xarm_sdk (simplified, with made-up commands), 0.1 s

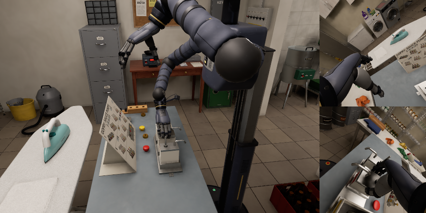R 319 -31 140, -5 5 -100, -5 100 5, 52, tips 15 13 124, 20 81 125, 4 81 126, -12 81 121, -27 76 109. L 442 218 611, 0 0 -100, -100 0 0, 96, tips 15 12 123, 21 -106 124, 4 -106 125, -13 -107 122, -28 -104 102. Base. Camera 450 927 807, -9 -88 -46, -99 11 -2
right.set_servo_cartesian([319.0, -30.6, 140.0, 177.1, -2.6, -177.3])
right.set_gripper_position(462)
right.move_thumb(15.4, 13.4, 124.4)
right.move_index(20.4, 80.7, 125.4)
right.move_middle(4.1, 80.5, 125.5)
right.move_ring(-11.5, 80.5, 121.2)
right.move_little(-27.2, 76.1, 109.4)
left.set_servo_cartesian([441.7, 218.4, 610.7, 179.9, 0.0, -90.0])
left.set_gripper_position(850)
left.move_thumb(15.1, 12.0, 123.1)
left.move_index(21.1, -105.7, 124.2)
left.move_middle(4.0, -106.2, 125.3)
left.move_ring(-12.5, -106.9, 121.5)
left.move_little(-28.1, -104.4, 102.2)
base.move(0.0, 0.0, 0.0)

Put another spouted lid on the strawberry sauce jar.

right.set_servo_cartesian([318.0, -29.6, 136.9, 178.9, -1.6, -177.3])
right.set_gripper_position(330)
right.move_thumb(15.2, 43.1, 117.6)
right.move_index(20.7, 65.3, 123.2)
right.move_middle(3.9, 68.9, 123.1)
right.move_ring(-10.9, 76.3, 120.6)
right.move_little(-27.1, 75.9, 109.4)
left.set_servo_cartesian([441.7, 218.2, 610.7, 179.9, 0.0, -90.0])
base.move(0.1, 0.0, 0.0)
